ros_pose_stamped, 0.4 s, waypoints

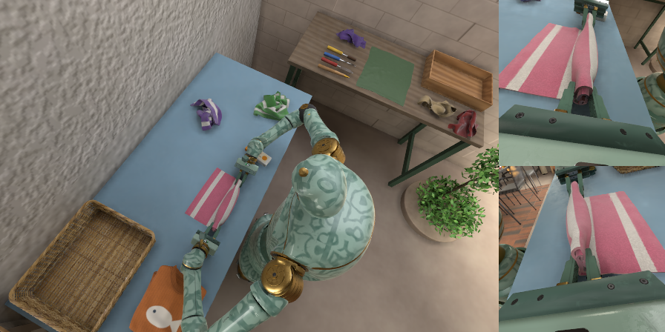R 368 -104 23, -1 87 -50, 100 4 5, 14. L 369 135 22, 0 -87 -50, -100 4 -6, 26. Base. Camera 256 322 1148, 9 -43 -90, -90 -43 12
right_pose: {position: {x: 0.3684, y: -0.1041, z: 0.0228}, orientation: {x: -0.592, y: -0.631, z: -0.362, w: 0.345}}
right_gripper: {position: 0.0136}
left_pose: {position: {x: 0.3688, y: 0.1346, z: 0.0224}, orientation: {x: 0.589, y: -0.633, z: 0.367, w: 0.342}}
left_gripper: {position: 0.0259}
base: {forward: 0.0000, left: 0.0000, turn_left: 0.000}

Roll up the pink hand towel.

right_pose: {position: {x: 0.3685, y: -0.1042, z: 0.0223}, orientation: {x: -0.593, y: -0.632, z: -0.362, w: 0.345}}
right_gripper: {position: 0.0075}
left_pose: {position: {x: 0.3691, y: 0.1346, z: 0.0208}, orientation: {x: 0.590, y: -0.633, z: 0.366, w: 0.342}}
left_gripper: {position: 0.0215}
base: {forward: 0.0001, left: 0.0002, turn_left: 0.000}
